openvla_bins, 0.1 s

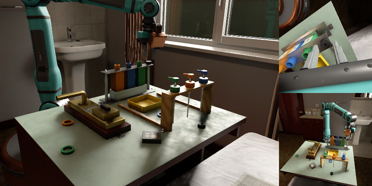R 46 -171 1162, -1 94 33, 92 -12 38, 36. Camera 386, 1 -95 -33

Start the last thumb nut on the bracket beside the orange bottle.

132 125 118 128 119 125 82
